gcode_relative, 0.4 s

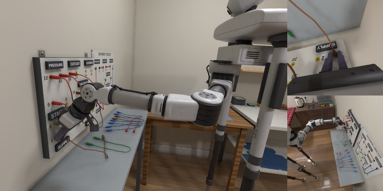R 918 234 940, 59 -7 -80, 13 99 1, 17. Base. Camera 618 771 1247, 0 -97 -24, -100 -1 6

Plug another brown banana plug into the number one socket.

G91 G1 X-9.2 Y1.7 Z9.7 A0.0 B0.0 C0.0 S25.6
M100 (base) -0.4 -0.1 0.0
